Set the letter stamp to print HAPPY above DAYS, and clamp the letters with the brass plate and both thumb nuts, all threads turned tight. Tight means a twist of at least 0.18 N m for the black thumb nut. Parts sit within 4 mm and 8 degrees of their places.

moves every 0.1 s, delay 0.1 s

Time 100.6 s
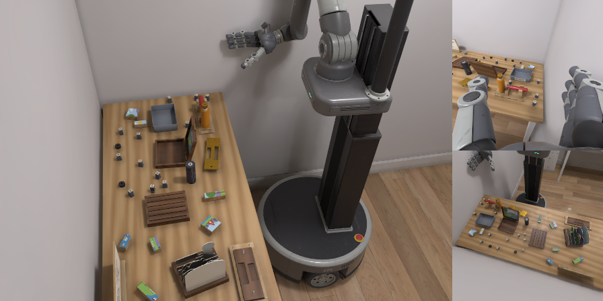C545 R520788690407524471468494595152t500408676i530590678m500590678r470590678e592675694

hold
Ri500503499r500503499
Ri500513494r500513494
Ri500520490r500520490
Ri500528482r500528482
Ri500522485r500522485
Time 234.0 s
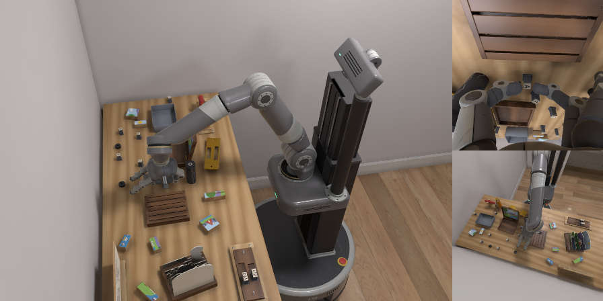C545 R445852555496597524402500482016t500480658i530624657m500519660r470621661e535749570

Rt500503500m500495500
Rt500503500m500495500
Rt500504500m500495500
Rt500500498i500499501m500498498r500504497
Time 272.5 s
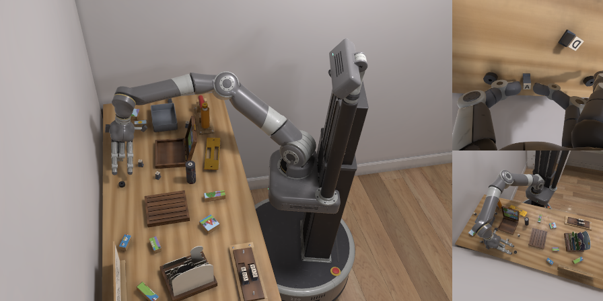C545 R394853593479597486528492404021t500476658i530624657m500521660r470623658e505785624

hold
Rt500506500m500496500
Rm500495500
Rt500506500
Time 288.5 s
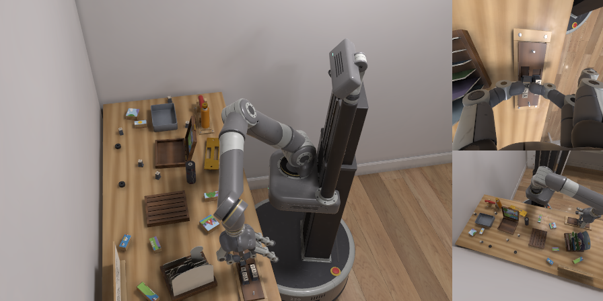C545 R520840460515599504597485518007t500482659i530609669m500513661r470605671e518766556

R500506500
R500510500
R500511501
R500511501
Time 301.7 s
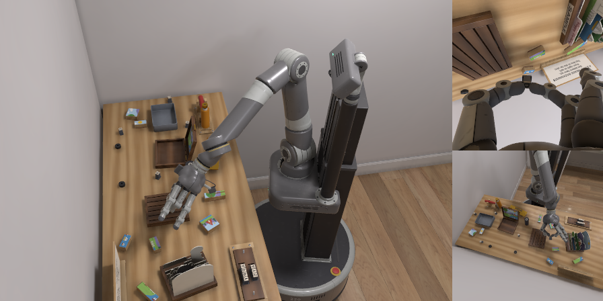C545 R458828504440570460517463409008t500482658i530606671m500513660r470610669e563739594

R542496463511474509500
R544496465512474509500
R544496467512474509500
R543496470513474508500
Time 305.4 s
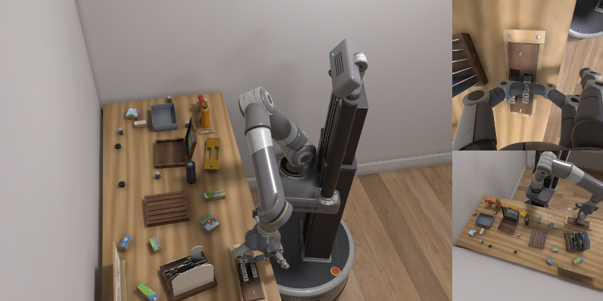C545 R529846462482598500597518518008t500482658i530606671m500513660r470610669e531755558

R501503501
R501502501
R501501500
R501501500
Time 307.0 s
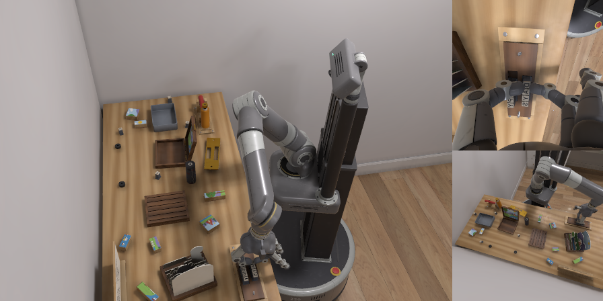C545 R529848462492600502598507519007t500482658i530606671m500513660r470611668e526759558

Rt500496500m500504500
Rt500491500i500507496m500510500r500504497
Ri500512491m500510500r500507494
Ri500513490r500510492
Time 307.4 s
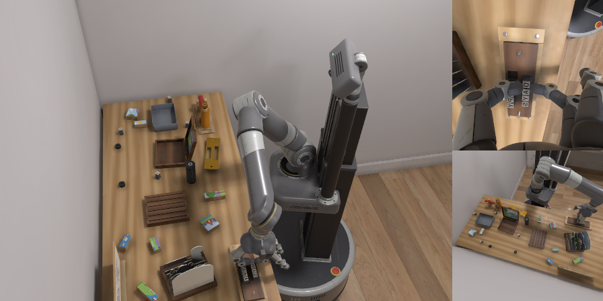C545 R529848462492600502598507519015t500479659i530608670m500517660r470611668e526759557

Rt500497500i500510492r500509492
Rt500498500i500508494r500509492
Ri500505496r500509492
Rr500507494
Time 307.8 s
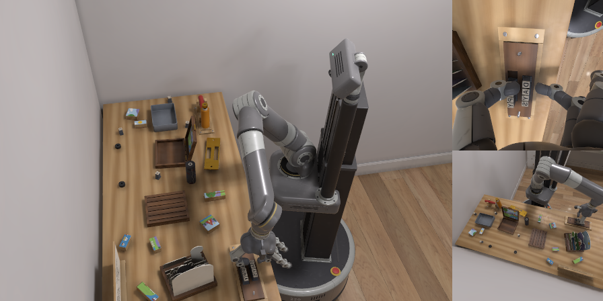C545 R529848462492600502598507519027t500474658i530622659m500524660r470617664e526759558

R500499501i500501499r500507494
R500495501i500503497r500503497
R500490500r500505496
R500488500
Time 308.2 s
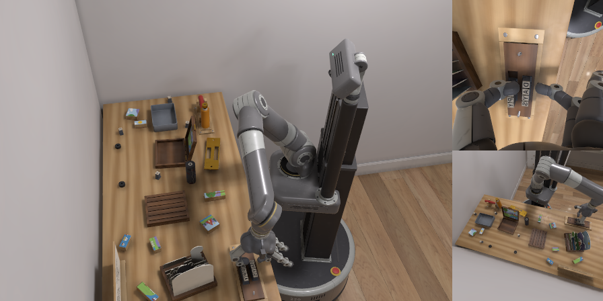C545 R529847462492600502598507519028t500473658i530622659m500524660r470621660e527758558

R500488501
R497481502498501500500t500501500
R493474504496502500500
R489477508492502502500
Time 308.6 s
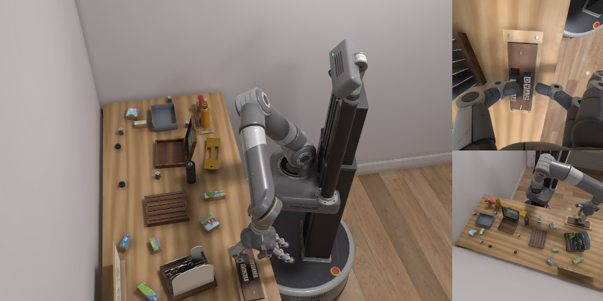C545 R529841462492600500598507518028t500473658i530623659m500524660r470623659e529756560

R484486509488503503500
R483490511487503503500
R483490511487503504500
R482492512488504504500
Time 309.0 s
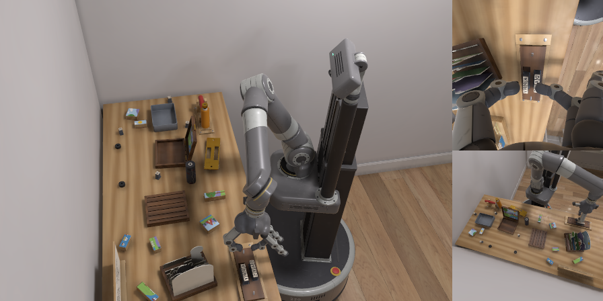C545 R522833466488598485598514512028t500474658i530623659m500524660r470623658e533750574

R480495513489504504500
R478496513489504505500e503499534
R479496514489505505500e498503535
R476496516488506506500e501502535
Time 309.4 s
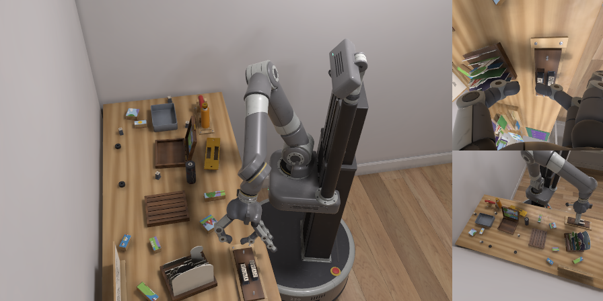C545 R513830471480593469598522503028t500474658i530623659m500524660r470623658e537747589

R471496519488506507500e507501534
R468497521489507507500
R463498525490509507500
R457498530490510509500
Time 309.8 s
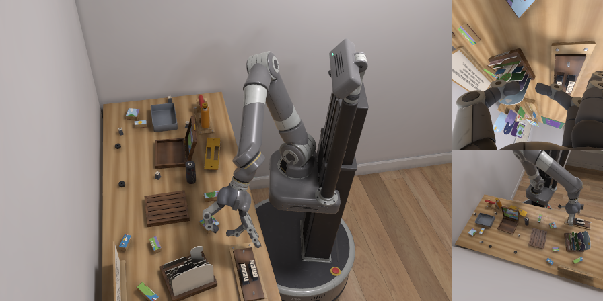C545 R501828479468584456594531489027t500474658i530622659m500524660r470623658e540748604

R453498535491511509500
R452499536493512507500
R452499536496512506500
R454499538499512504500
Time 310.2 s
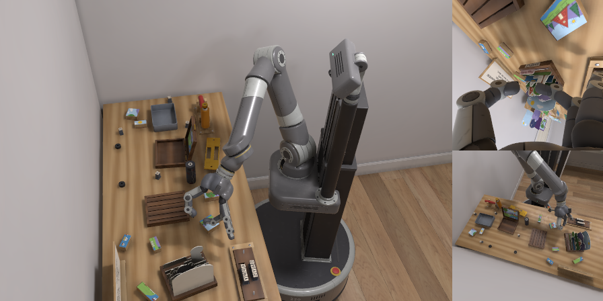C545 R480827493450572452587539469027t500474658i530622659m500524660r470623658e547748615

R454499539500512503500
R454500540500512502500
R456500541501512501500
R457499543501512501500
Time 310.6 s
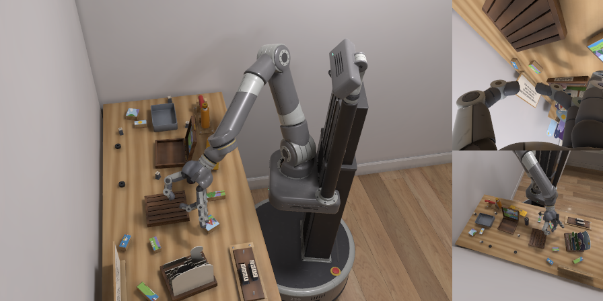C545 R459827511440569461578542454027t500474658i530622659m500524660r470623658e550748618

R458499544501511501500
R460499545501511501500
R461499546501511501500
R462499546501511500500
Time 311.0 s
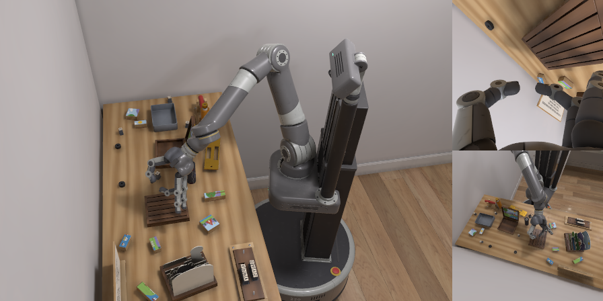C545 R441827531433569472569543441027t500474658i530622659m500524660r470623658e550749620

R464500548501510499500
R465500549501510499500
R466499551501510498500
R467499551500509496500e486513514
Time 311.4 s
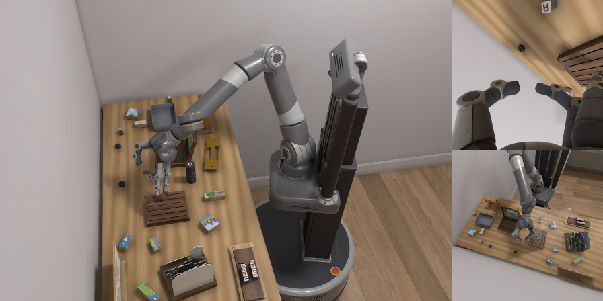C545 R424827552431570484560543432027t500474658i530622659m500524660r470623658e547751623

R469500552500509495500e484515517
R471501553500509494500e483516516
R472501554499508493500
R473502555498508492500
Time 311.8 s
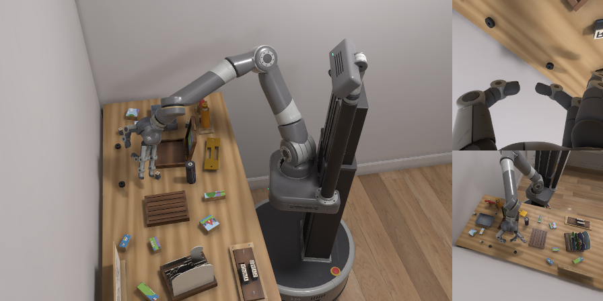C545 R410827576435576493553538424027t500474658i530622659m500524660r470623658e540758630

R475502556497508491500
R476502556496507490500
R478504556495506489500e474527510
R480506554494505489500e471530507
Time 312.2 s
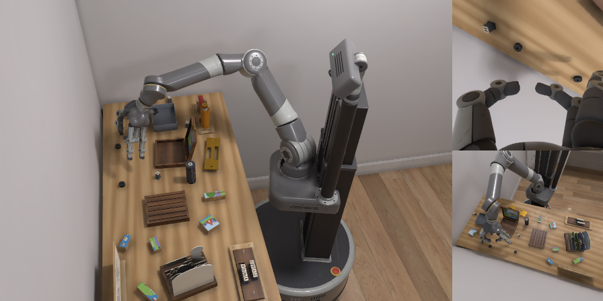C545 R399828601446584495549527417027t500474658i530622659m500524660r470623658e530767636

R483508551494505489500e470529502
R486510546493505490500
R488513540493504491500
R491518531495503494500
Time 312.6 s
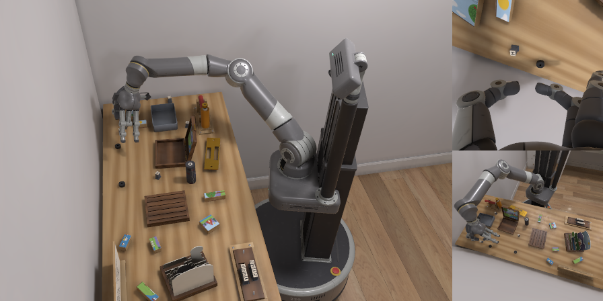C545 R392832623461591488547509412027t500474658i530622659m500524660r470623658e517780638

R494522521496502497500
R497518512
R499513505
R500507500
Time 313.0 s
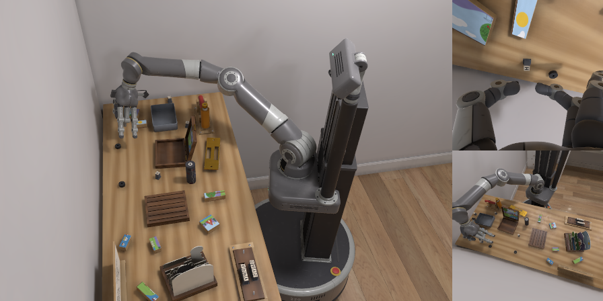C545 R390840633467593483545499410027t500474658i530622659m500524660r470623658e510790638

R500504500
R500503500
R500503500
hold
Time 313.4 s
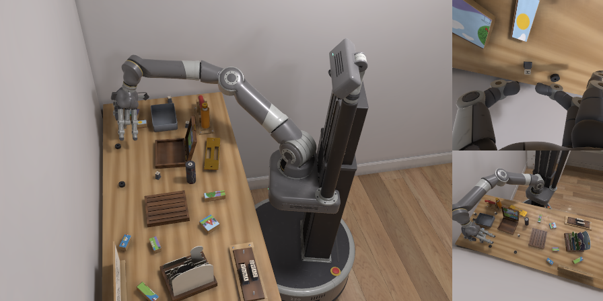C545 R390843633466593483544500410027t500474658i530622659m500524660r470623658e511790639

hold
hold
R500507500t500501499i500502498m500498499r500501499
R501514500t500504498i500499500m500492497r500499501
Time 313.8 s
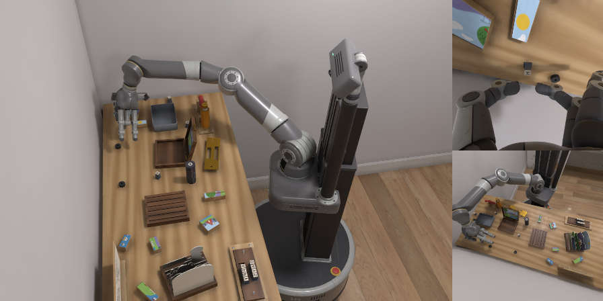C545 R389843633466593483544500410027t500474658i530622659m500524660r470623658e511790639

R501518501500499499500t500502499i500502498m500497499r500501499
R501516500t500506498i500500499m500491497r500499501
R500512499t500500501i500505495m500499500r500502498
R500507500m500503502r500503497
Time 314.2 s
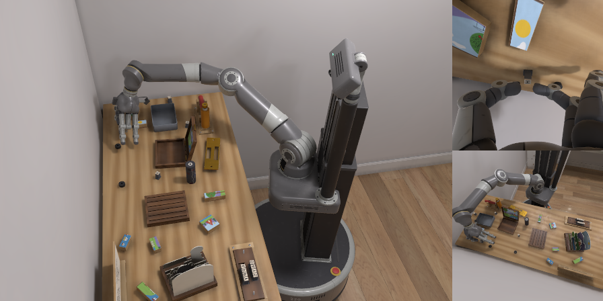C545 R390850633467593483545500411020t500476657i530619662m500519658r470622659e511792641

R500504500i500505496r500503497
Rr500504497
Ri500505496
Ri500504496r500503497
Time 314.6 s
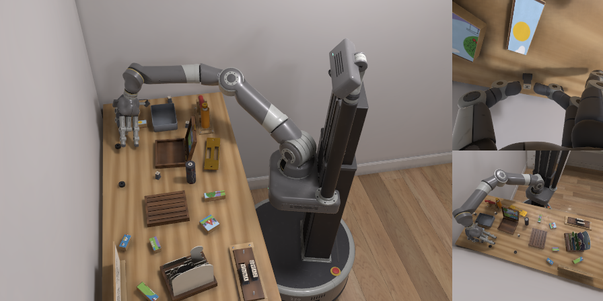C545 R390852633467593483545500411022t500476658i530621661m500521660r470622659e511793641

Rt500505500m500496500r500501499
Rm500495500
Rt500505500m500495500
Rt500504500m500495500
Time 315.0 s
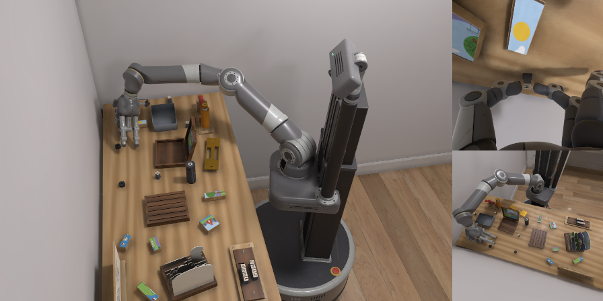C545 R390852633467593483545500411017t500479658i530621660m500519660r470625657e511793641

Rt500503500m500495500
Rt500503500m500495500
Rt500503500m500495500
Rt500499499m500499499
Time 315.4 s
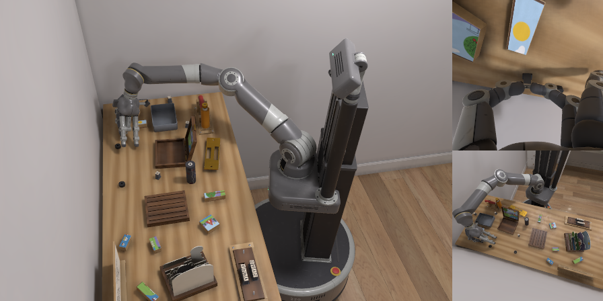C545 R390852633467593483545500411008t500482658i530621661m500514661r470625657e511793641

Rt500501498i500502498m500496497r500496503
Ri500499501r500493506
R500500500t500503499i500497503m500496498r500493506
R500498500i500497503m500497499r500492506
R500496500t500502499r500492506
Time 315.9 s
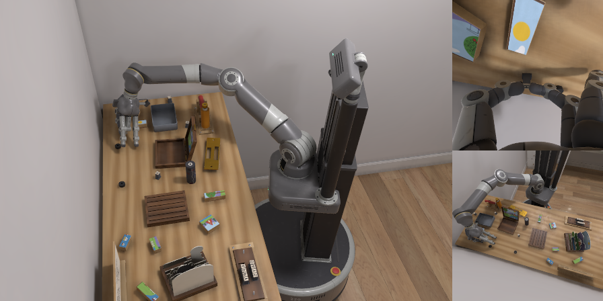C545 R390852633467593483545500411008t500482658i530619662m500513660r470619661e511793641

R500493500t500502499r500493505
R500490499
R500484498e500498497
R501477496500500501500
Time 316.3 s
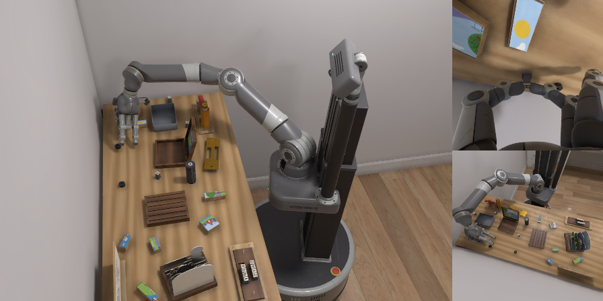C545 R390849633467593483545500411008t500482658i530614666m500513660r470611667e511792640

R505469485502499504500
R508465471505498507500
R512470460507497510500
R514480455507496511500e532469503
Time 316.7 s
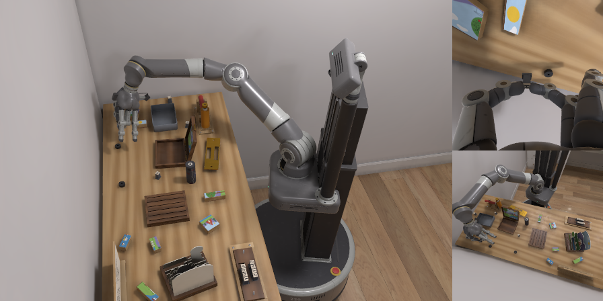C545 R391837626462591486546506412008t500482658i530614666m500513660r470611668e516784640

R517485451507495512500e531471501
R519488446506495512500e530471495
R522490443505494512500e528471490
R524492443505494511500e525473487
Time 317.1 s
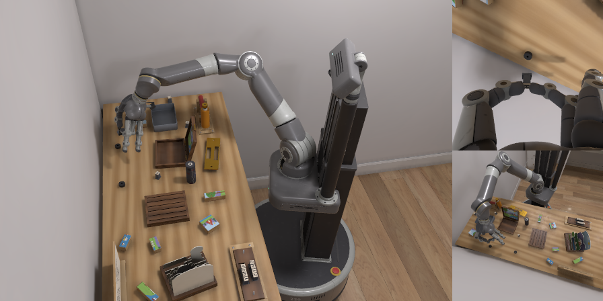C545 R398829605446584493549524416008t500482658i530614666m500513660r470611668e530770639

R526493444504493510500
R527494444503493509500
R528495446502492508500
R529496447501492507500e519482482
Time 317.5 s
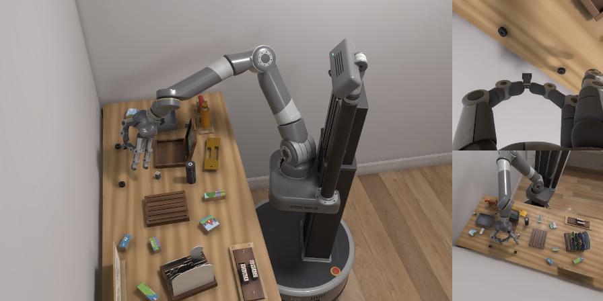C545 R409826580434575493552538423008t500482658i530614666m500513660r470611668e541757631

R531496448501492506500e518485483
R532496448501491505500e517487484
R533496449500490503500e515489487
R534496452499490501500e512492491
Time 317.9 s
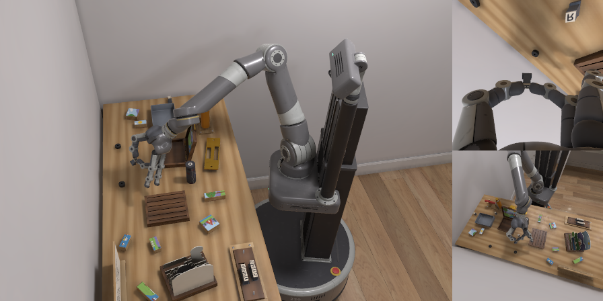C545 R423824556428568486557545431008t500482658i530614666m500513660r470611668e549750622

R536496452499490500500e509495495
R537496452499489500500e506497498
R537496453499489500500e503499500
R539496455499489500500
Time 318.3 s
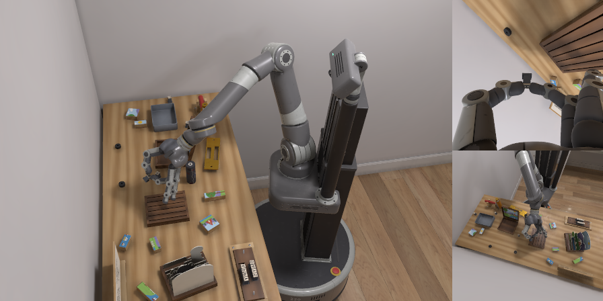C545 R439822534430567474566546440008t500482658i530614666m500513660r470611668e554747618

R540496456499489500500
R541496457499488500500r500498501
R542497458499488499500t500503498i500501499m500496498r500497502
R543496459499488498500r500496502
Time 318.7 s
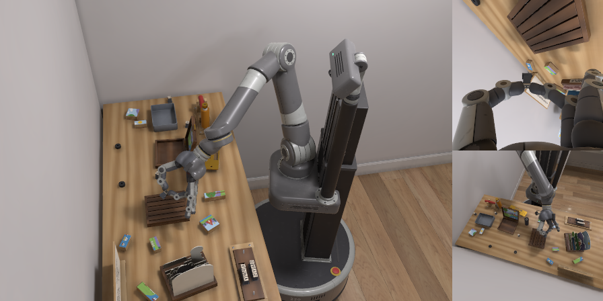C545 R456821514435566462575546452008t500482658i530614666m500513660r470610668e555746618

R544497460499487497500i500500499r500497502
R545497461500487495500t500503499
R545497461501486492500
R545497462503485489500
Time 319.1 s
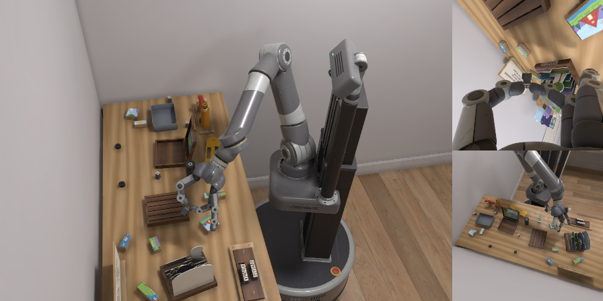C545 R476819495446569451584542466008t500482658i530610669m500513660r470607670e551747618

R543499465504485486500e470508486
R541500468506486485500e470507480
R539502470507487484500
R534504474508487483500
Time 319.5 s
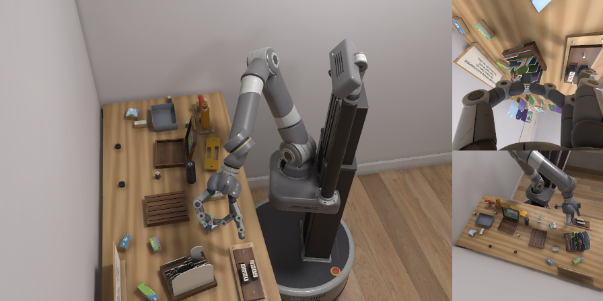C545 R496819479471580447596526488008t500482658i530608670m500513660r470606671e538751612

R531506476509487483500r500499500e473509465
R529510478509489483500t500502499m500497499r500500499e482505461
R526514480509490483500i500507495r500502499e480509460
R521519484509491485500r500504498e474515464
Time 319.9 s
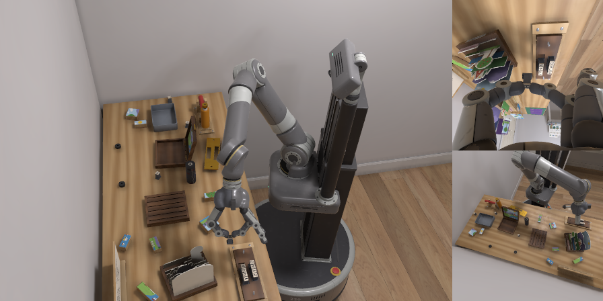C545 R512822469502590456600501508008t500482658i530608670m500513660r470605671e526754597

R515526489506493489500i500507495
R509529494503496494500
R504524498
R501515500
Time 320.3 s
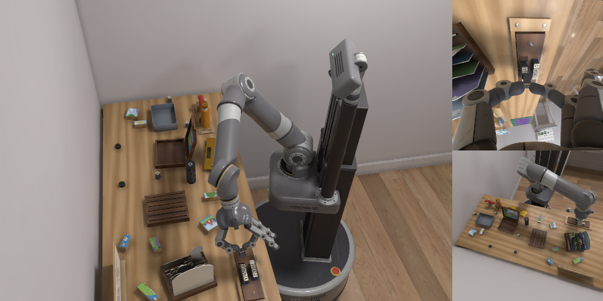C545 R519833464522591466597483518008t500482658i530614666m500513660r470609669e516761585

R500508501500500500500
R499504501i500502498r500501499
R500503500
R500503500
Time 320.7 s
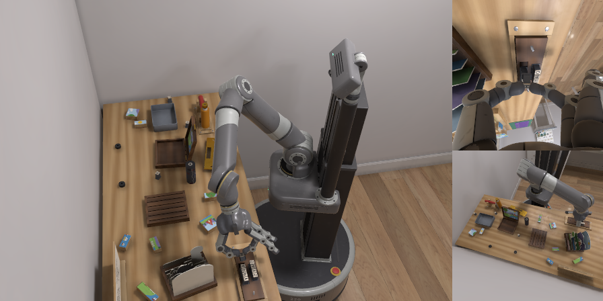C545 R520837463523591466597483518008t500482658i530615666m500513660r470609669e515762584

R500503500
R500502500
R500501500
hold
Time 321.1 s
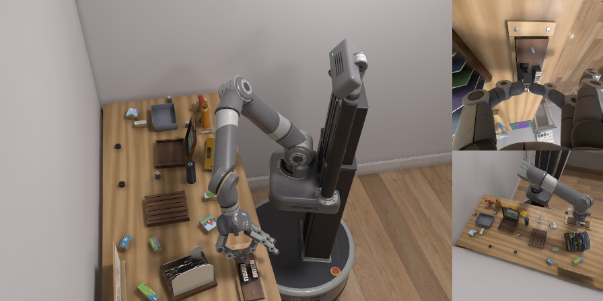C545 R520839463523591466597483518008t500482658i530612668m500513660r470610668e514762584

hold
R500506500502499500500
R500512500503499499500
R499513500
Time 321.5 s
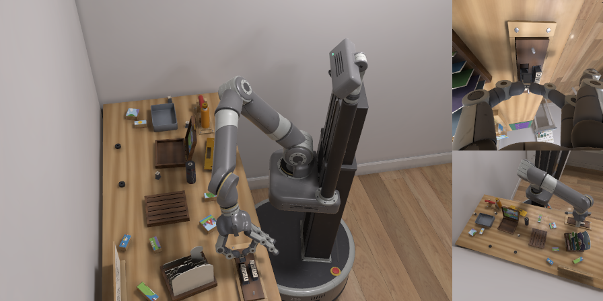C545 R520840463523592467597482518008t500482658i530612668m500513660r470610668e514763583

R499511501
R501508500
R500506500
R499504501
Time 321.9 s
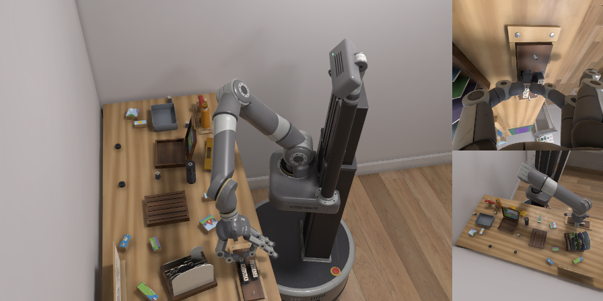C545 R520845463524592469596481518008t500482658i530612668m500513660r470610668e512764582

R499503501
R499502500
R499501500
R499501500
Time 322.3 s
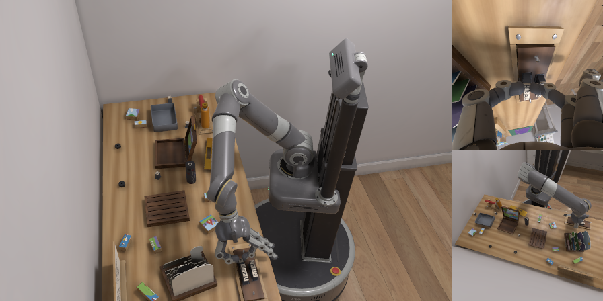C545 R519847463524592469596481518008t500482658i530612668m500513660r470610668e512765582

R500501500500500501500
R500501500500500502500
R502501500499500504500
R503502501499500506500
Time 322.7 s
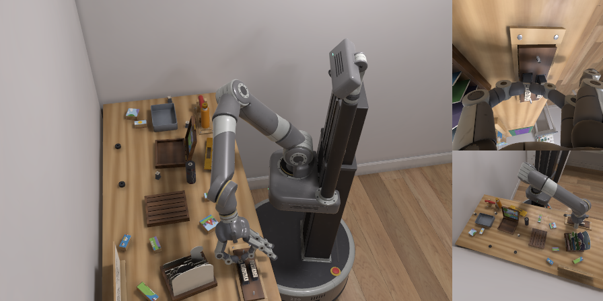C545 R519847463523592469597483518007t500482658i530612668m500513660r470610668e512764582

R504501501499500507500
R502501500499499505500
hold
hold
